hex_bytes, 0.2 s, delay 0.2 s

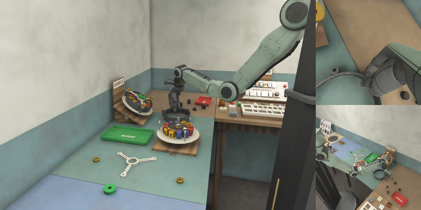R 103 478 1330, 7 97 -25, -23 26 94, 0, tips 22 46 148, 27 65 150, 2 62 148, -15 53 140. Base. Camera 512, 0 32 95, 100 0 0

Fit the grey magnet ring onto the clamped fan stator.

7F87FE7E4800800800FFF8008008008008008008008008007F981280E800800800
